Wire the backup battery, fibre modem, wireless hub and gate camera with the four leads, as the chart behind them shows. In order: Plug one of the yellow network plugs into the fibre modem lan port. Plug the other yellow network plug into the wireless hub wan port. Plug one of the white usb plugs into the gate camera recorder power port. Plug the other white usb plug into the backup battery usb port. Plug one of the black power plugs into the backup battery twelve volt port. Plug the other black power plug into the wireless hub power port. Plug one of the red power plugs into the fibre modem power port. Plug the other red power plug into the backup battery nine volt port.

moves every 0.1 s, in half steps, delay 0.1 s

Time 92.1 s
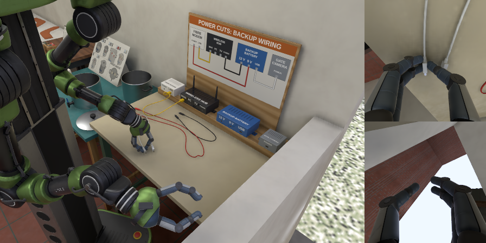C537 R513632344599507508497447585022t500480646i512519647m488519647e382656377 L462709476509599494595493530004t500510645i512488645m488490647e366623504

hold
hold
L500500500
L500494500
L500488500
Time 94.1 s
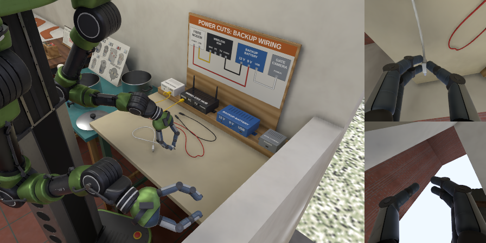C537 R513632344599508508497447585022t500480646i512519647m488519647e383656377 L500687457535588467585485550004t500509645i512487646m488490648e383642493

L618444442455484483500
L618446443451482486500
L619448445446482490500
L622452447441482493500
L624460454435482500500
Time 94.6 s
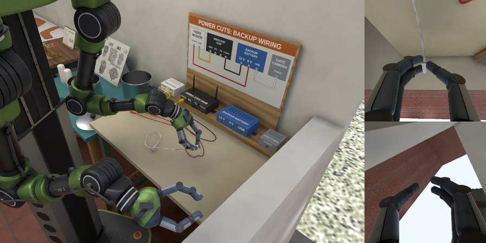C537 R513632344599508508497447585022t500480646i512519647m488519647e383656377 L525676445548568444577498564004t500509645i512487646m488490648e402652484

L626468460430482503500
L621480470427480508500
L613492481425480515500
L605506494426478519500
L599516506428478523500
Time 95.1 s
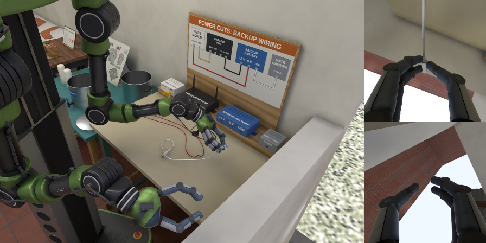C537 R513632344599508508497447585022t500480646i512519647m488519647e383656377 L549672438553537424567537565004t500509645i512487646m488490648e423658478

L591526517429478527500
L586532525431476528500
L580538533432474530500
L576544541432474532500
L576548547435474533500
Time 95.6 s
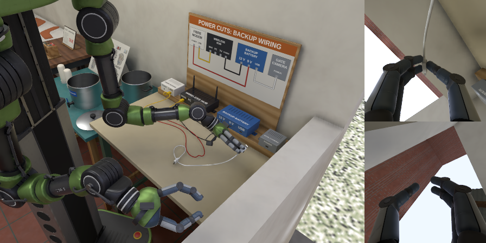C537 R513632344599508508497447585022t500480646i512519647m488519647e382656377 L568678443562509422546577545004t500509645i512487646m488490648e439658477

L575548552436472535500
L578548553436472537500
L576544554438472536500
L567534546448476533500
L554524537460482525500
